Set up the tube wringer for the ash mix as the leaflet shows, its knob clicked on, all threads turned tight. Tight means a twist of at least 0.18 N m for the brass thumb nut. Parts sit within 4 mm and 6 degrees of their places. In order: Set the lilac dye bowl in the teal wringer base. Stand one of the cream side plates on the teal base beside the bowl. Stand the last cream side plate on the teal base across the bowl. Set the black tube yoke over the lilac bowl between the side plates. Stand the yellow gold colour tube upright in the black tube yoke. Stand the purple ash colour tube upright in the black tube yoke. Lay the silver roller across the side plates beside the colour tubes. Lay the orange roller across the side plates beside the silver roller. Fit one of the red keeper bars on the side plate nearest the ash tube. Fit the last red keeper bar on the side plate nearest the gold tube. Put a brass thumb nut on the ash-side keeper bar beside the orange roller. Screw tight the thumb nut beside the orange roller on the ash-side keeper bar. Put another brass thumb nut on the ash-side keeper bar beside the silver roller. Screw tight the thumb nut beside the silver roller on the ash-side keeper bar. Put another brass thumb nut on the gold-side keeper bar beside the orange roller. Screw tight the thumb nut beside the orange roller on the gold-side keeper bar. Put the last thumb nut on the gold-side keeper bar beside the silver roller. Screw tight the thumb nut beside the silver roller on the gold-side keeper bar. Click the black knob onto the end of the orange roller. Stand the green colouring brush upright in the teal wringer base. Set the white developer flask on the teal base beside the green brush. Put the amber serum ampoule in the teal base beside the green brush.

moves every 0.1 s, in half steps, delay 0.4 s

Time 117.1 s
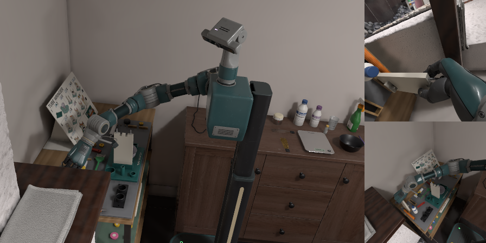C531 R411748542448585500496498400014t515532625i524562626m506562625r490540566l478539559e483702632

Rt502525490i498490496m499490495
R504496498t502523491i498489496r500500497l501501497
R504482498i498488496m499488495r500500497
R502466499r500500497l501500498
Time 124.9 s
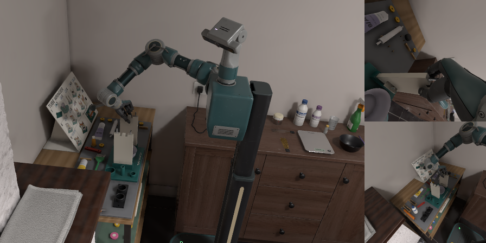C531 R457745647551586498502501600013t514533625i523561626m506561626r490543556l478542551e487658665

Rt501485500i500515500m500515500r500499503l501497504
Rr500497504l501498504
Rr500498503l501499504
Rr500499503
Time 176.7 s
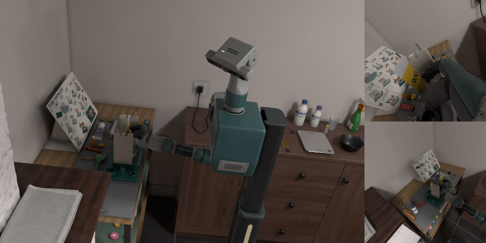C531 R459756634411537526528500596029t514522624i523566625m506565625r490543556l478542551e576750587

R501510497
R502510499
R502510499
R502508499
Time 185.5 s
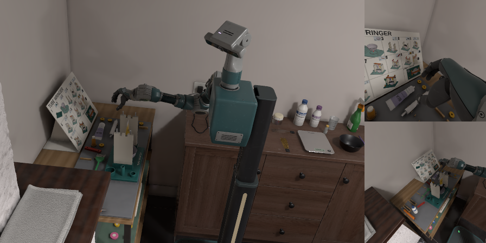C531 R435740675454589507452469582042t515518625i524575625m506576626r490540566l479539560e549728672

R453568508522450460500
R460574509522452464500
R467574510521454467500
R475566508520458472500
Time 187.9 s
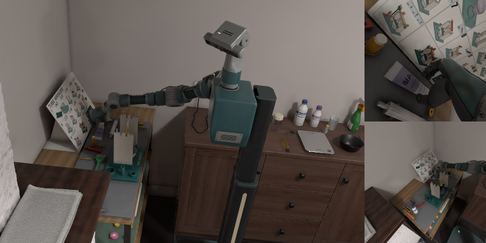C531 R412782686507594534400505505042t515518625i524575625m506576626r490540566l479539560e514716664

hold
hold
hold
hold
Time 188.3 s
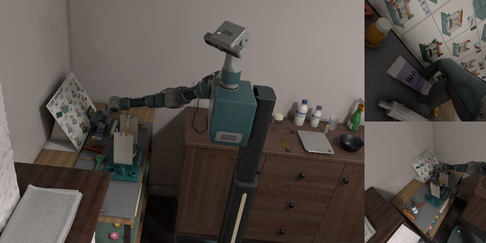C531 R413787687507593535400505505042t515518625i524575625m506576626r490540566l479539560e513718662

Rt500506500i500495500m500494500
hold
Rt500506500i500495500m500494500
Rt500505500i500495500m500494500
Rt500500499i500499500m500494500
Rt501504499i500498499m500498499
Rt501511498i499496499m500498498r500500498l500500498
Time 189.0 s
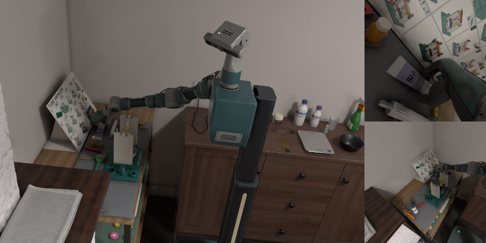C531 R413787688506593535400505506034t515523625i524572625m506571626r490540566l479539560e514718663

Rt501517496i499494498m500496497r500500497
R503488496i499493499m500494498r500500497l501500497
R503472496m499493498r500500497
R501460497i499492499r500500497l501501498
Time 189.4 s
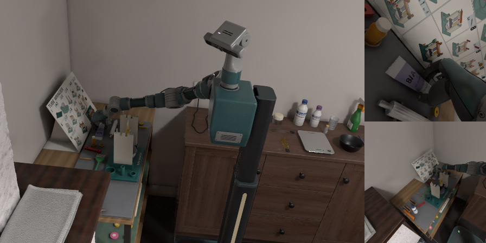C531 R413787688506593535400505506031t515523624i524570625m506567626r490540566l479539560e514718663

R501454497i499491498r500500497l500500498
R501462497r500500497l500500498
R503478496
R504494498i499492498r500501497l500501498
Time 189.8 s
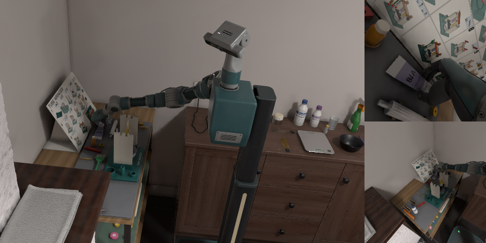C531 R413786687506593535400505505028t515526624i524570625m507568625r490540563l479539557e514717664

hold
hold
R511472490494506510500m500493498r499501499l500501498e519496520
R521444480488510520500e545496540
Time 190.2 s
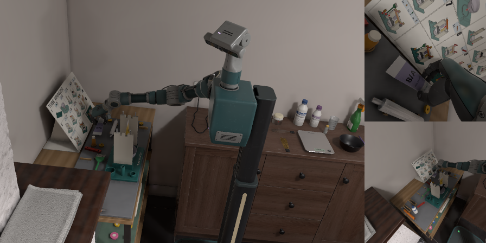C531 R413778687506593535400505505028t515525624i524570626m506568625r490540559l479540554e515716666

R534416474480516528500
R542400468477520534500r500502499
R546388463473524540500
R548384458472526543500
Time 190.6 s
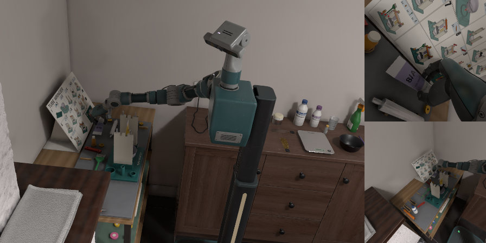C531 R413776687505594534400503507028t515525624i524570625m506568625r490541557l478541552e517716668

R553384453472526546500
R556390447469528549500
R561400440469528554500
R567410433469530558500
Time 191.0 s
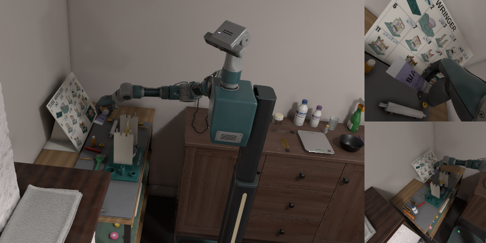C531 R420757680485597519404481521028t515525624i524570625m506568625r490543556l478542551e534715678

R573426427468532561500
R578440423468532561500
R585456419468530561500
R592470416466530562500e594602323
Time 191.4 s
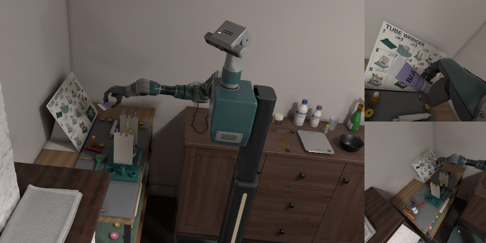C531 R431734669454588505422456545028t515525624i524570625m506568625r490543556l478542551e550718681

R595496414464528558500e607576300
R593520413461526551500e608538324
R583552416457522540500e597502395
R570578422454516528500e573482472
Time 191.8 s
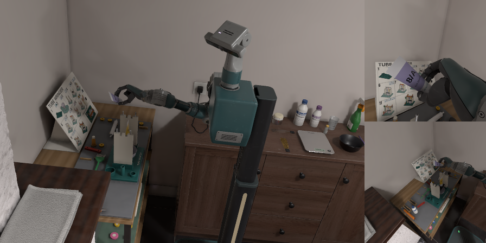C531 R445719653421561502457443570028t515525624i523570625m506568625r490543556l478542551e566739660

R559598434453510517500e552480510
R548606444454506512500e536484518
R540598451461502506500e530488501
R532582457466502504500e527492486
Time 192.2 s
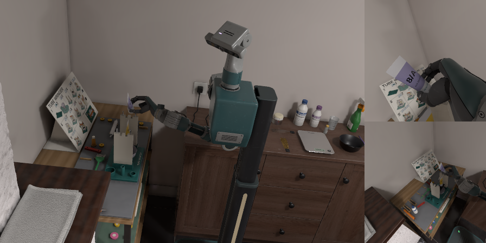C531 R464721636405530506491456589028t514525624i523569625m506568625r490543556l478542551e587748627

R526560467474502502500e515494495
R519544475481502503500e508496503
R510526488489500501500
R504512494
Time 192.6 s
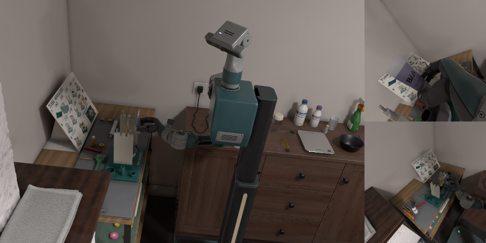C531 R473739626402522503499482598028t514525624i523569625m506568625r490543556l478542551e596745629

hold
hold
hold
hold
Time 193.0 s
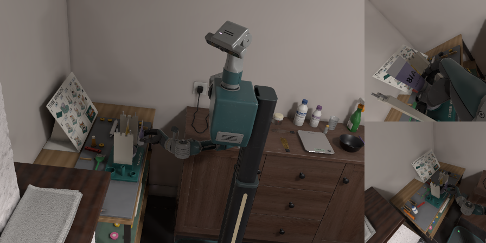C531 R478751620402520501501500600028t514525624i523569625m506568625r490543556l478542551e599744628

R499498498
R497500499
R497500499
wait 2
R479498497
R454500498e454520503
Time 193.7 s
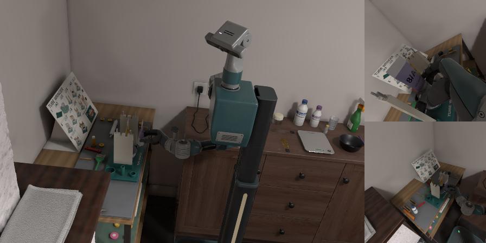C531 R478751620402520500501500600028t514525624i523569625m506568625r490543556l478542551e598744628

R439500499e435524513
R439502499501500497500e432520512
R441500498e439518499
R445502498499500498500e448514490
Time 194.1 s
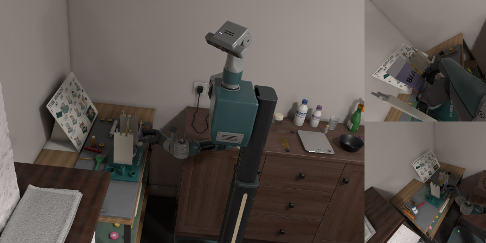C531 R475751620402520500501501600028t514525624i523569625m506568625r490543556l478542551e597745627

R465512497e467508492
R486520498e486504498
R499516498e496502502
hold
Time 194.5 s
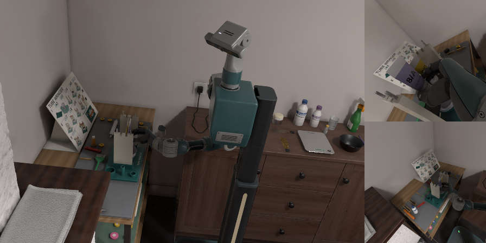C531 R462752620402521501501500600028t514525624i523569625m506568625r490543556l478542551e584749629

hold
hold
hold
hold
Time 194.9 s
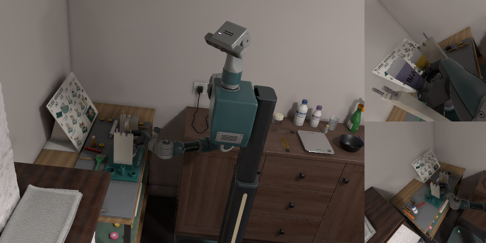C531 R458755620402521501501501600028t514525624i523569625m506568625r490543556l478542551e579751628

hold
R504500498
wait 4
R499500498
R499502498
R501506497
R501510497
R501512497
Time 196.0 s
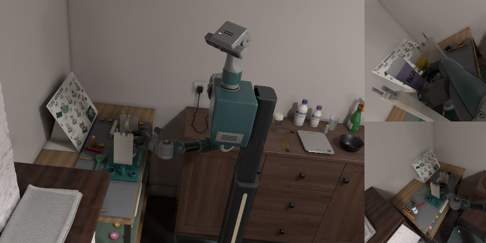C531 R459755620402521501501501600028t514525624i523569625m506568625r490543556l478542551e580750628

R501510497
R501510497
R501512497
R501512497t500514497
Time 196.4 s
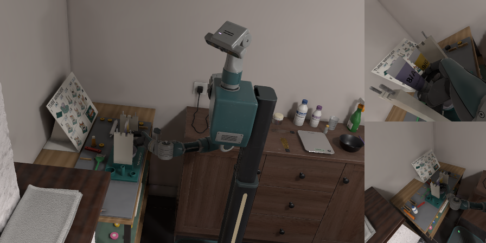C531 R459756620402521501501501600028t514525624i523569625m506568625r490543556l478542551e579751628

R501510497
R502510499
R502512499
R502510499
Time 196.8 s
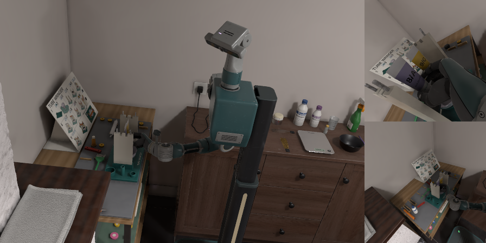C531 R458759620402521501501501600028t514525624i523569625m506568625r490543556l478542551e579751627

hold
R501498497
hold
hold
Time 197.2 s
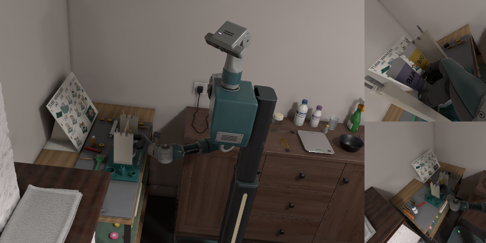C531 R458761620402521501501501600028t514525624i523569625m506568625r490543556l478542551e579751627

hold
hold
hold
R501500497t501509498i500495499m500496498
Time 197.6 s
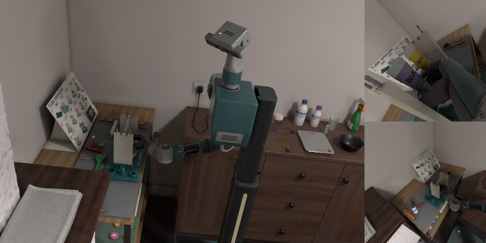C531 R458761620402521501501501600028t514525624i524569625m506568625r490543556l478542551e579751627

Rt500501500i500499500m500499500
Rt500499500i500501500m500501500
Rt500499500i500502500m500502500
Rt500499500
hold
R508498498
R526498498
R552500496
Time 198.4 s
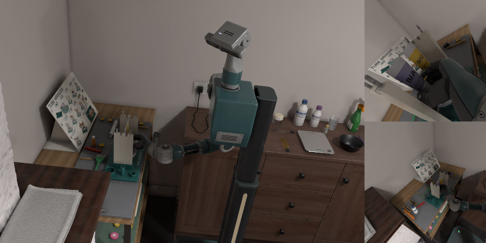C531 R459761620402521501501501600032t514523625i524571625m506570625r490543556l478542551e579751627

R576500495i500499500m500501500r500500503l500499501
R578482499502498495500t501500500r500499504l501498505
R548442507505496484500r500498507l500499504e544478525
R507406519509492473500r500499504l500499503e506492526
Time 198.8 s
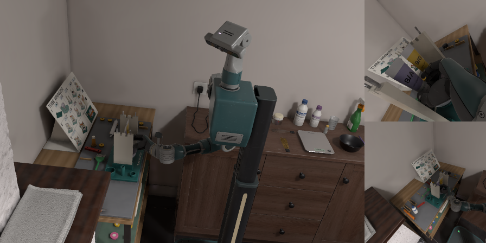C531 R461761620402521501501501600033t514523625i524572625m506570625r490543556l478542551e581750628

R472388525511488468500r500500503l500500502e463508523
R452386533514484466500r500500502e422518533
R442394545520478463500r500500502l501500502e391512559
R439410560522468460500e380490594
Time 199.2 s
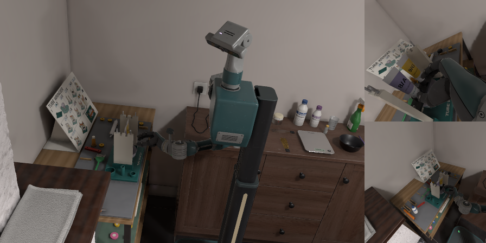C531 R475754621404529499499499600033t515523625i524571625m506571625r490541562l478540555e594746631

R436430577527458460500r500499501l500500502e390456629
R435450589529452461500r500499501l500500502e416424648
R440468593531448460500
R444486593529448461500r500499501
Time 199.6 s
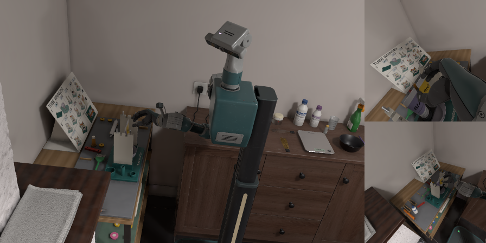C531 R465732629415552492484490598033t515523625i524571625m506571625r490542564l479540557e580748639

R450506592528450459500
R455528592528452459500
R461550591528452457500
R465570587527454460500
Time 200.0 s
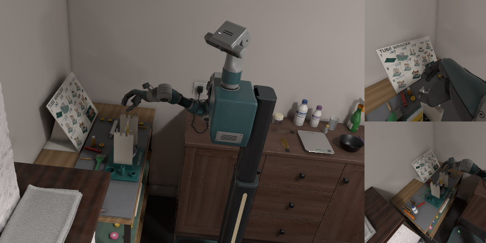C531 R453723647440577480448480583033t515523625i524571625m506571625r490541565l478539559e561734667

R468586579525458465500
R468598570521462471500
R468608561517464480500
R470612551514466488500
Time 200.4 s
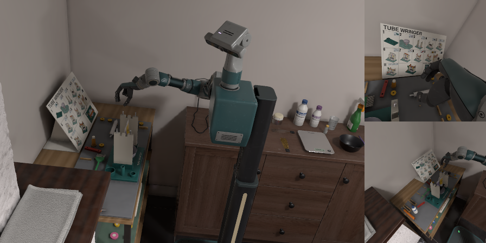C531 R445728665468593482421485559033t515523625i524571625m506571625r490540566l478539559e556713686

R472612541512470494500
R474604533510474497500
R480592526508476498500
R484576522506480499500
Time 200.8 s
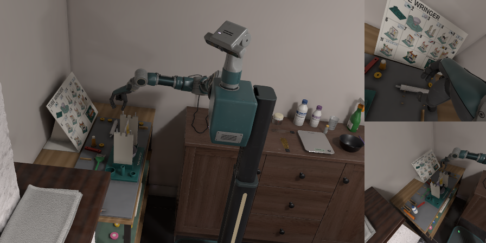C531 R438749683494600492404496529033t515523625i524571625m506571625r490540566l478539559e548708687

R488556515504486500500
R493538508504490498500
R499518503
hold
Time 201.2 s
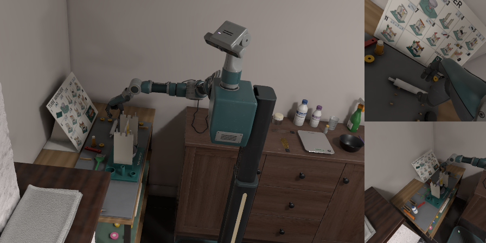C531 R432768691497600498401497511033t515523625i524571625m506571625r490540566l478539559e541713682

R503500496
hold
R503506496t500497500i500502500m500502500
R503522496
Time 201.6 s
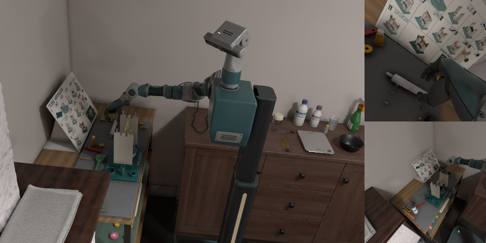C531 R430775693498600499400498505033t515523625i524571625m506571625r490540566l478539559e536716679

R503536496t500498500i500502500m500502500
R503542496
R501540497
R501536497
R502526499
